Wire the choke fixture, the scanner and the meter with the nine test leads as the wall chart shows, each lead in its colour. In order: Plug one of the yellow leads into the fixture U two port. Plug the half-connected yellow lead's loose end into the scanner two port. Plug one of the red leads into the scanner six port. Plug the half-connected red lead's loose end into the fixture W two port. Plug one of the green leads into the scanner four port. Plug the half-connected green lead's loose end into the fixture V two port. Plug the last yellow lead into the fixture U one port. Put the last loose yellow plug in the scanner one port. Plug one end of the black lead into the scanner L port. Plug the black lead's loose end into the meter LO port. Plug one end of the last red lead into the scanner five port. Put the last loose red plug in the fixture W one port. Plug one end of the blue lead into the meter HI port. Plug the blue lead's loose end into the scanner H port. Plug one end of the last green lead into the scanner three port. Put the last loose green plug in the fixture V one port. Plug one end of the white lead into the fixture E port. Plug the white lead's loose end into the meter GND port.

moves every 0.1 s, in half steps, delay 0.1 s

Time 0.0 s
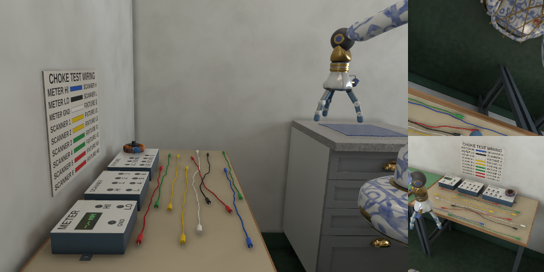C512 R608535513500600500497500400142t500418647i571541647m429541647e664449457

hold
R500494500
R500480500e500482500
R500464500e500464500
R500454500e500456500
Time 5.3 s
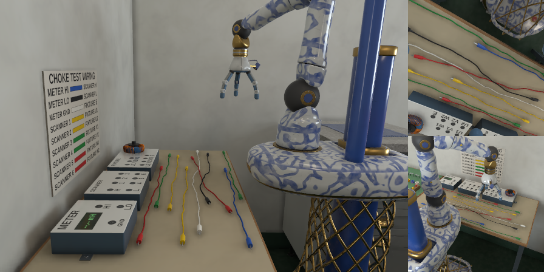C512 R529524566500600500500500400130t500427647i563536647m437536647e587436514

R420532485500514500500t500507500i491495500m509495500
R404538481502518501500t500506500i491495500m509495500
R396542479502520501500t500505500i491495500m509495500
R395542481501522503500t500506500i491495500m509495500
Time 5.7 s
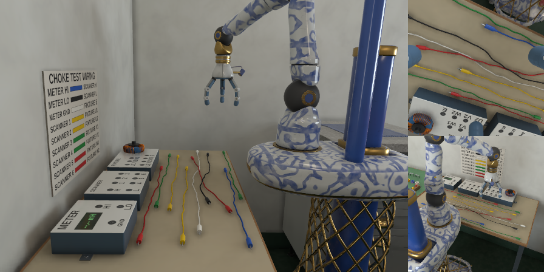C512 R509533562501600500487500401108t500436647i553530647m447530647e563436511

R395542481501524503500t500507500i491495500m509495500
R395542481501526503500t500508500i490495500m509495500
R394544480501526503500t500508499i490494499m510494499
R395542481501524503500t500508500i490494496m510494496
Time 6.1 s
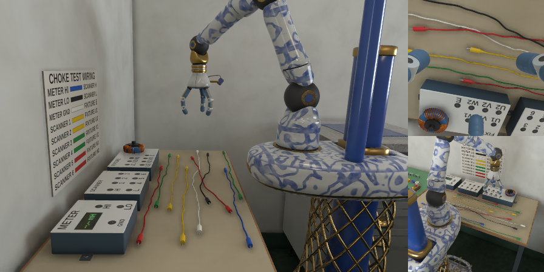C512 R486543557501600500469501405086t500445647i542524647m458524647e540444507

R395542481501522503500t500508500i490494491m510494492e412552487
R398540480500520504500t500508500i489494487m511494487e420556489
R412536483500514504500t500511495i490494489m510494489e436550494
R430528487501510503500t500512491i492495494m508495493
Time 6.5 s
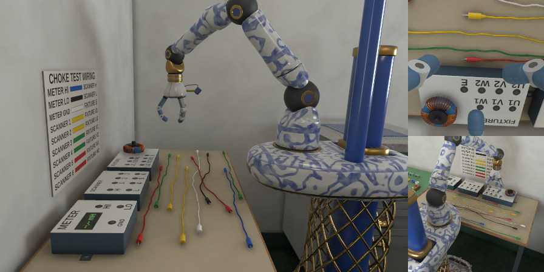C512 R467551553501600500456501410061t500453647i530517636m470517637e525453505

R451518491t500512488i497498498m503498498
R471510495499504502500t500512490i497498499m503498499
R487504498t500509495i499500500m501500500
Rt500505501i492496496m508496496
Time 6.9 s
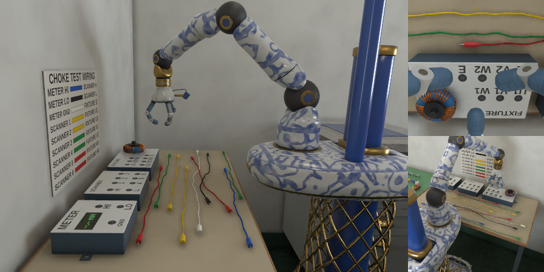C512 R458555552501600500452500412040t500471633i524514632m476514633e517460505

Rt500493504i499500500m501500500
Rt500497499
Rt500501497
Ri502501501
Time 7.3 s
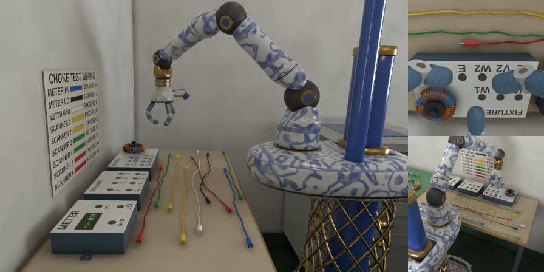C512 R457555552500600500452500412040t500469634i522513632m477513632e517460505

R500498500t500504498
Rt500503499i500499500m501499500
Ri501500500m499500500
Rt500501500
Rm499500500
hold
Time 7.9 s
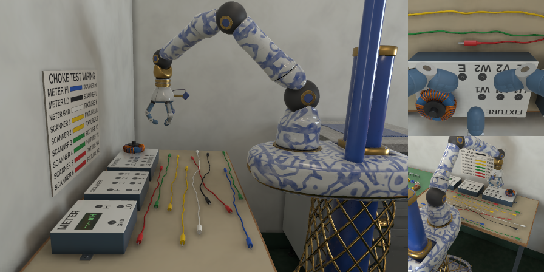C512 R457555552500600500452500412038t500473632i524514633m476513632e517460505

R501500507
R504502515
R507508530
R512514551
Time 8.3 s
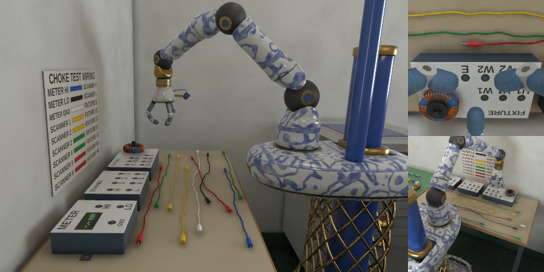C512 R458555555501600500452500412038t500473632i524514633m476513632e517461507

R518518572500494500500
R522522590500486500500
R525526598500478500500e487526561
R525528598499470502500e490528564
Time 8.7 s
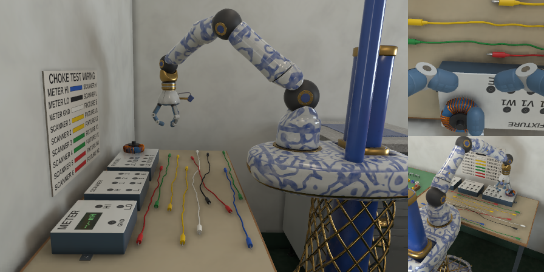C512 R463560574501600499461500408038t500473632i524514633m476513632e514465519

R522538594499464502500e492534570
R521552587500462500500
R518568572500462500500
R512582551499466502500
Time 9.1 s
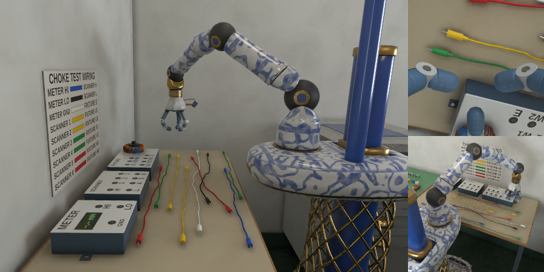C512 R468572593501600498489498401038t500473632i524514633m476513632e512474535

R507584530499474502500
R503576513502484501500
R500558500502492501500
R499538497
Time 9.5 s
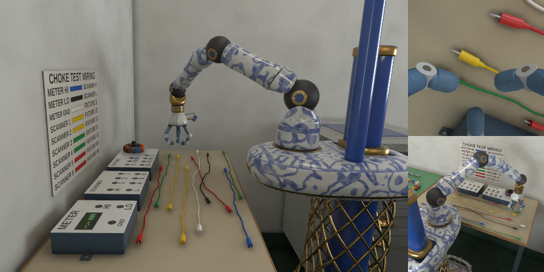C512 R469588597501600498503498400038t500473632i524514633m476513632e510483541

R500520500e493512496
R500508500
hold
hold
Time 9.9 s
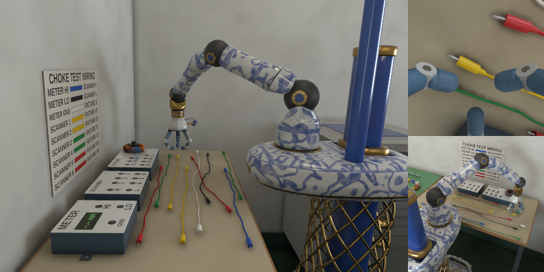C512 R469591597500600498503498400038t500473632i524514633m476513632e509485541

hold
R500504500
R501508503
R501508503
R501508503
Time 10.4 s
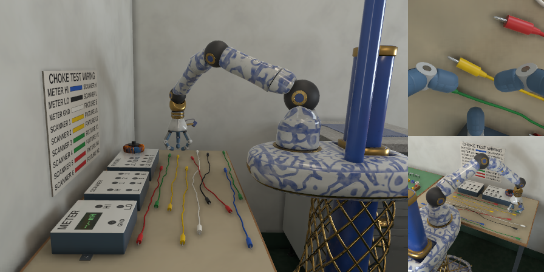C512 R469593597500600498503498400038t500473632i524514633m476513632e509486542

R501508503
R501508503
R501508503
R500510504
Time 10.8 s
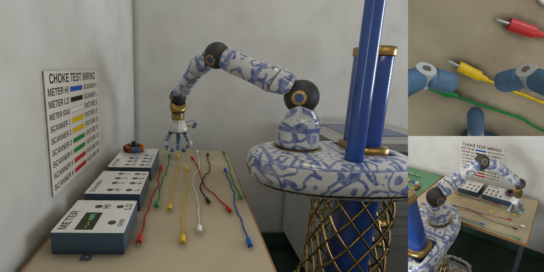C512 R469595598500600498503498400038t500473632i524514633m476513632e509487543

R500510504500502500500
R501508503
R502508501
R501510503
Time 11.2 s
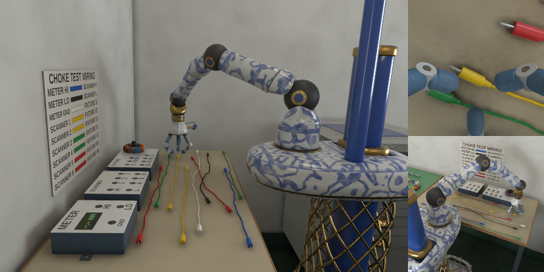C512 R469597599500600498502498400038t500473632i524514633m476513632e508489543

R499510502
R500510500
R501510498
R501510498
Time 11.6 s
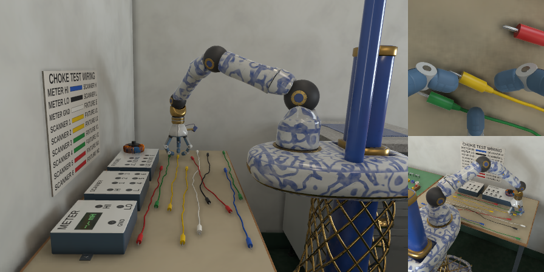C512 R469599599500600498502498400038t500473632i524514633m476513632e508491544

R500510500
R499510502
R500510500
R500510500
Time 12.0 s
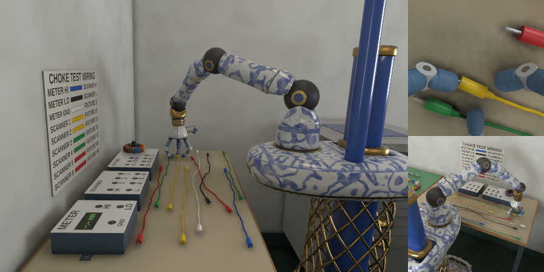C512 R469601599500600498502498400038t500473632i524514633m476513632e508492545

R500512500
R501514498t500499501
R499498497t500499502
Rt500498503
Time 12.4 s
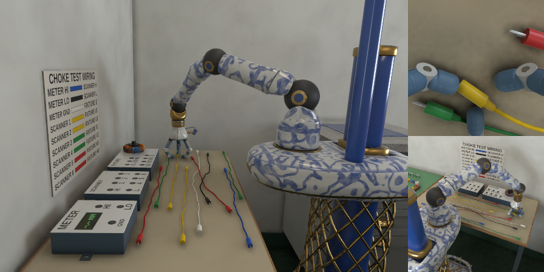C512 R469602599500600498502498400038t500473631i524514633m476513632e508492545

Rt500499503
hold
hold
hold
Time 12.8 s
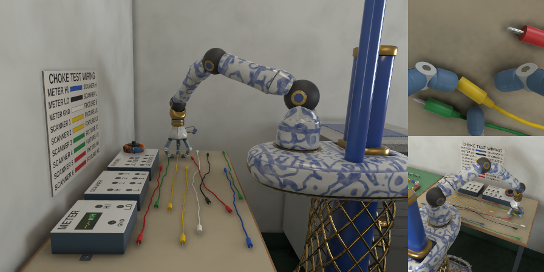C512 R469601599500600498502498400038t500473633i524514633m476513632e508492545

R502506496504500500500t500500501i498499500m502499500
R504508496506500501500t500499500i496498500m504498500
R503508495504502500500t500499500m504498500
R501508498504502500500i496498500m504498500
